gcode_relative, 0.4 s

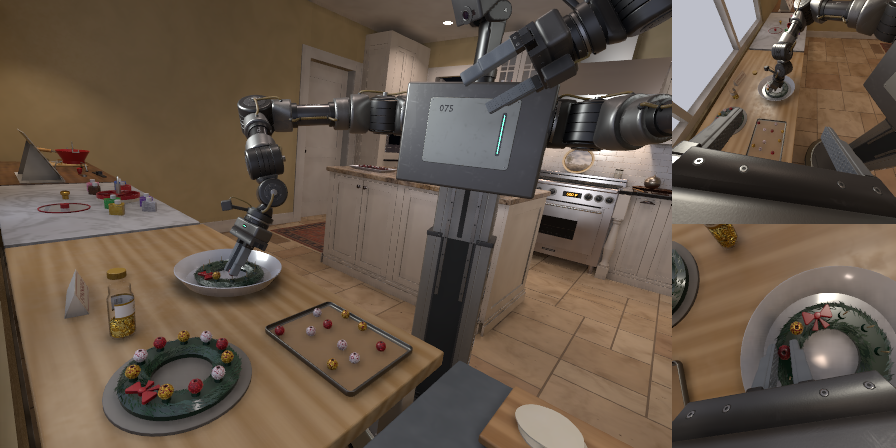R 518 -426 56, 46 -17 -87, -35 -94 0, 17. L 466 64 477, -7 -83 -56, -95 23 -22, 110. Camera 1078 147 389, -85 -46 -25, -49 87 9

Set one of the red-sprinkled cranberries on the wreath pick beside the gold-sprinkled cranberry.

T1 G91 G1 X-0.1 Y-0.4 Z-7.5 A-0.2 B0.0 C0.0 S26.5
